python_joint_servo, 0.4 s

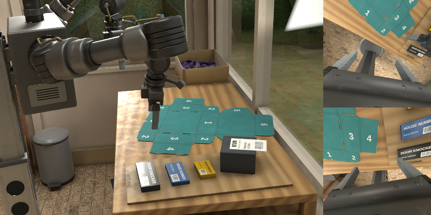R joints 110 47 -108 137 -69 11 13, 373 -245 156, -7 15 -99, -22 -97 -13, 110. L joints 132 -5 -90 116 -66 35 -141, 313 -49 309, 0 0 -100, 0 -100 0, 110. Torso joints 789. Base. Camera 5 -1458 697, 29 88 -37, 94 -33 -6
right.servo_j([1.923, 0.813, -1.885, 2.396, -1.203, 0.192, 0.233])
right.gripper.move(0.110)
left.servo_j([2.296, -0.095, -1.562, 2.019, -1.148, 0.607, -2.460])
left.gripper.move(0.110)
torso.move(0.789)
base.move(0.000, 0.000, 0.000)

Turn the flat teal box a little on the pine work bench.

right.servo_j([2.056, 0.716, -2.013, 2.424, -1.204, 0.164, 0.108])
left.servo_j([2.297, -0.095, -1.562, 2.018, -1.148, 0.608, -2.460])
